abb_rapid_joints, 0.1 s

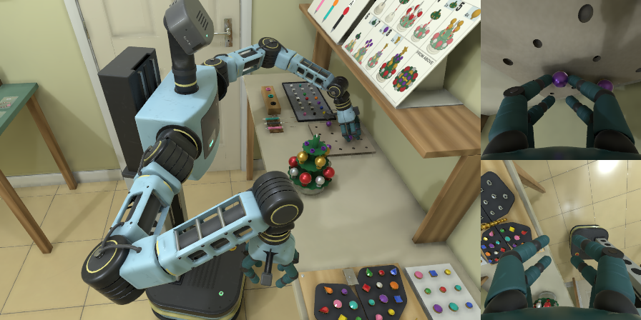R joints 134 96 -107 118 -81 115 26, 337 -421 1005, 0 0 -100, -100 1 0, 32, tips 19 -24 131, 19 24 131, -19 23 131, -19 -24 131. L joints 94 60 -111 83 -91 46 100, 614 352 822, 45 -11 -88, 24 97 0, 21, tips 18 17 132, 19 -20 132, -19 -17 131, -19 16 131. Torso joints 610. Base. Camera 340 -765 1601, -13 74 -65, 99 17 0
T_ROB_R: MoveAbsJ [133.5,95.6,-106.9,118.2,-80.6,115.2,26.1], vmax, fine, tool0;
T_ROB_R: g_MoveTo 31.9;
T_ROB_R: Set_thumb [18.6,-24.0,130.9];
T_ROB_R: Set_index [18.6,24.1,130.9];
T_ROB_R: Set_middle [-18.6,23.5,130.8];
T_ROB_R: Set_ring [-18.6,-23.6,130.9];
T_ROB_L: MoveAbsJ [94.4,59.9,-110.6,82.7,-90.5,46.1,100.2], vmax, fine, tool0;
T_ROB_L: g_MoveTo 21.1;
T_ROB_L: Set_thumb [18.2,17.5,132.0];
T_ROB_L: Set_index [18.6,-19.8,132.3];
T_ROB_L: Set_middle [-18.6,-17.0,130.8];
T_ROB_L: Set_ring [-18.6,15.7,131.3];
Set_torso [610.3];
Set_base [0.0,0.0,0.0];

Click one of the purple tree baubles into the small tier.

T_ROB_R: g_MoveTo 31.5;
T_ROB_R: Set_thumb [18.2,-23.3,131.0];
T_ROB_R: Set_index [18.6,24.0,130.9];
T_ROB_R: Set_middle [-18.6,23.4,130.8];
T_ROB_R: Set_ring [-18.6,-23.2,130.9];
T_ROB_L: g_MoveTo 7.4;
T_ROB_L: Set_thumb [18.2,17.2,130.6];
T_ROB_L: Set_index [18.6,-19.0,130.6];
T_ROB_L: Set_middle [-18.6,-13.0,130.8];
T_ROB_L: Set_ring [-18.6,12.5,131.2];
Set_base [0.0,0.1,0.0];
